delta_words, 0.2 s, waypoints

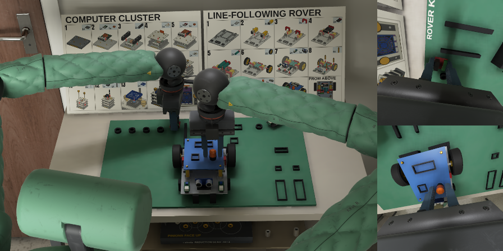R 14 1088 1212, 0 100 0, 100 0 -2, 26. L -92 1164 1431, 0 100 0, -9 0 -100, 29. Camera 1190, -3 64 77, 100 4 0

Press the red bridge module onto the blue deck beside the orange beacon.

R right 1 up 19 away 2 tipaway 0 L right 0 close 28
